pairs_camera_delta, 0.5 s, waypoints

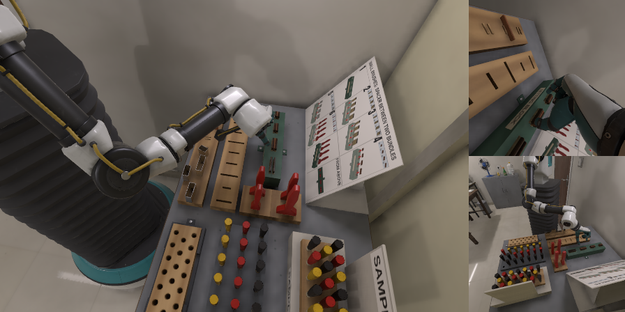R 97 -73 833, 42 48 77, -15 -80 58, 42, tips 15 8 124, 15 85 125, 6 44 74, -10 40 64, -22 40 58. Base. Camera 704, 3 -58 -81

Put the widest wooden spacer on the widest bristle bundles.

position x=-112 y=-43 z=+24 rotation rx=-0.5 ry=-23.4 rz=-28.9 grip=-1 thumb thumb_x=+0 thumb_y=+0 thumb_z=+0 index index_x=+0 index_y=+1 index_z=+0 middle middle_x=+0 middle_y=+0 middle_z=+0 ring ring_x=+0 ring_y=+0 ring_z=+1 little little_x=+1 little_y=-1 little_z=+2 | base forward=+0 left=+0 turn_left=+0.0
